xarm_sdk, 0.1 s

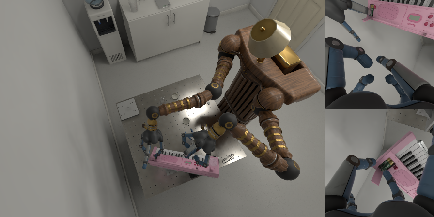R 888 262 600, 31 59 -74, -84 54 8, 34, tips 0 -27 179, 145 0 158, 0 27 179, -146 0 158. L 716 380 779, 75 17 -64, -63 -12 -77, 14, tips 0 0 179, 35 0 132, 0 -34 133, -34 0 132. Camera 879 525 1773, -13 -41 -90, -93 36 -3
right.set_servo_cartesian([887.6, 261.7, 599.7, 174.0, 41.6, -126.7])
right.set_gripper_position(147)
right.move_thumb(0.0, -26.8, 178.6)
right.move_index(145.4, 0.0, 157.5)
right.move_middle(0.1, 26.6, 179.1)
right.move_ring(-145.7, 0.0, 157.9)
left.set_servo_cartesian([716.1, 379.9, 778.7, -130.0, 1.0, -78.1])
left.set_gripper_position(63)
left.move_thumb(0.0, 0.1, 178.6)
left.move_index(34.5, -0.2, 132.2)
left.move_middle(0.1, -33.9, 132.5)
left.move_ring(-34.1, 0.0, 131.9)

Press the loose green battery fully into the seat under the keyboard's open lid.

right.set_servo_cartesian([892.9, 262.8, 595.4, 174.0, 41.7, -126.7])
right.set_gripper_position(149)
right.move_thumb(0.0, -26.9, 178.6)
right.move_index(144.8, 0.0, 158.2)
right.move_middle(0.1, 27.2, 178.3)
right.move_ring(-145.1, 0.0, 158.0)
left.set_servo_cartesian([716.3, 380.3, 778.5, -130.0, 1.0, -78.1])
left.move_thumb(0.0, 0.6, 179.2)
left.move_index(34.6, -0.2, 132.1)
left.move_middle(0.1, -34.2, 132.8)
left.move_ring(-34.2, 0.0, 131.8)
